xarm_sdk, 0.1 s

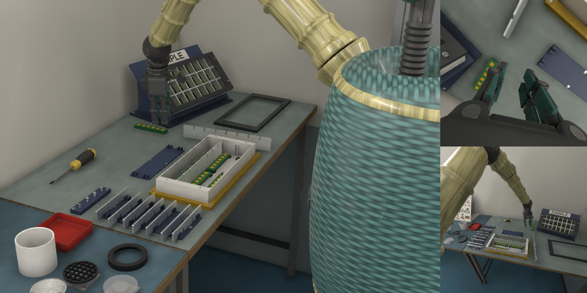R 704 -666 90, 0 -11 -99, -10 99 -11, 34. Base. Camera 185 1009 790, 17 -89 -42, -98 -20 2
arm.set_servo_cartesian([703.9, -665.7, 90.2, -173.6, -0.5, -174.5])
arm.set_gripper_position(258)
base.move(0.0, 0.0, 0.0)

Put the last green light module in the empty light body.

arm.set_servo_cartesian([740.0, -708.8, 87.0, -172.1, -0.3, -185.4])
